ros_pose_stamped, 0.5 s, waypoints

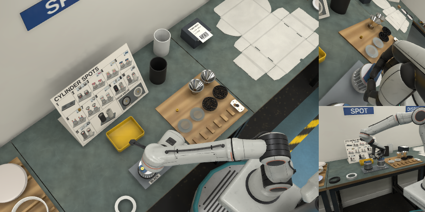R 486 219 86, 1 0 -100, 8 -100 0, 0, tips 24 52 154, 26 80 156, 9 64 89, -14 61 79, -31 59 72. Base. Camera 214 678 1566, 26 -36 -89, -76 -65 4
pose: {position: {x: 0.4864, y: 0.2192, z: 0.0860}, orientation: {x: -0.999, y: -0.041, z: -0.004, w: 0.001}}
gripper: {position: 0.0000}
thumb: {thumb_x: 0.0244, thumb_y: 0.0522, thumb_z: 0.1539}
index: {index_x: 0.0259, index_y: 0.0799, index_z: 0.1563}
middle: {middle_x: 0.0091, middle_y: 0.0642, middle_z: 0.0889}
ring: {ring_x: -0.0141, ring_y: 0.0614, ring_z: 0.0790}
little: {little_x: -0.0312, little_y: 0.0593, little_z: 0.0720}
base: {forward: 0.0000, left: 0.0000, turn_left: 0.000}

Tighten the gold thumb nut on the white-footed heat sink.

pose: {position: {x: 0.4869, y: 0.2193, z: 0.0854}, orientation: {x: -1.000, y: -0.015, z: -0.003, w: -0.001}}
gripper: {position: 0.0038}
thumb: {thumb_x: 0.0252, thumb_y: 0.0480, thumb_z: 0.1538}
index: {index_x: 0.0258, index_y: 0.0834, index_z: 0.1564}
middle: {middle_x: 0.0091, middle_y: 0.0642, middle_z: 0.0873}
ring: {ring_x: -0.0143, ring_y: 0.0617, ring_z: 0.0786}
little: {little_x: -0.0306, little_y: 0.0592, little_z: 0.0724}
